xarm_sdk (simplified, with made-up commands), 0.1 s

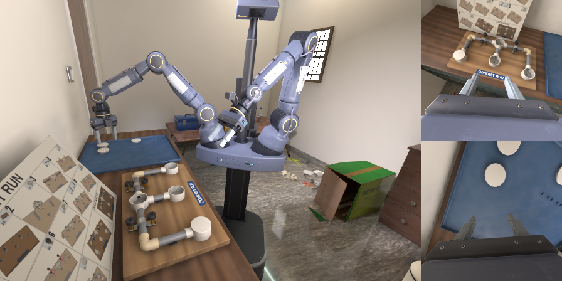R 258 -670 106, 0 0 -100, -94 34 0, 73. L 383 -76 222, 51 -47 -72, -67 -74 1, 60. Base. Camera 1032 40 478, -91 -19 -36, -22 97 4
right.set_servo_cartesian([257.9, -670.0, 106.3, 179.7, 0.2, -109.8])
right.set_gripper_position(565)
left.set_servo_cartesian([382.7, -75.8, 222.2, 179.4, -44.2, -42.0])
left.set_gripper_position(460)
base.move(0.0, 0.0, 0.0)

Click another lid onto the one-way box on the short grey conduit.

right.set_servo_cartesian([231.8, -716.0, 106.0, 179.6, 0.2, -111.8])
left.set_servo_cartesian([382.8, -75.9, 222.1, 179.4, -44.2, -42.1])
base.move(0.1, -0.1, 0.0)
